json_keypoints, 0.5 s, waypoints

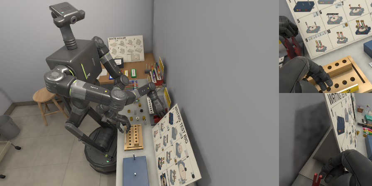R 574 0 109, 43 8 -90, 35 -93 8, 13, tips 15 33 124, 23 61 125, 6 61 125, -10 40 66, -22 39 60. L 326 -184 78, 18 -27 -95, -93 -36 -7, 11, tips 15 -33 124, 24 -60 126, 6 -60 125, -9 -40 66, -21 -39 60. Base. Camera 599 -689 928, -21 71 -67, 97 25 -4
{"right": {"points": [523.2, -10.4, 216.9, 568.5, 15.0, 107.5, 580.0, -16.0, 110.1], "thumb": [15.5, 32.6, 124.1], "index": [23.4, 60.8, 125.0], "middle": [6.2, 60.8, 125.1], "ring": [-9.7, 40.3, 66.0], "little": [-21.6, 39.3, 59.8]}, "left": {"points": [304.0, -150.9, 191.2, 310.9, -189.2, 76.6, 340.2, -177.9, 79.0], "thumb": [14.8, -33.2, 123.9], "index": [23.9, -59.6, 125.8], "middle": [6.2, -59.8, 125.5], "ring": [-9.5, -40.1, 66.4], "little": [-20.9, -38.7, 60.0]}, "base": [0.0, 0.0, 0.000]}

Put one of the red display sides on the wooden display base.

{"right": {"points": [528.4, -9.9, 191.6, 574.3, 15.5, 82.4, 586.0, -15.6, 85.2], "thumb": [15.4, 32.5, 124.1], "index": [23.4, 61.0, 125.0], "middle": [6.2, 60.5, 125.3], "ring": [-9.7, 40.5, 66.5], "little": [-21.3, 39.3, 60.1]}, "left": {"points": [303.7, -151.1, 191.8, 310.6, -189.4, 77.1, 340.3, -178.0, 79.5], "thumb": [14.7, -33.2, 123.9], "middle": [6.2, -59.5, 125.5], "ring": [-9.5, -39.9, 66.1], "little": [-21.2, -39.2, 59.2]}, "base": [-0.2, -0.1, 0.000]}
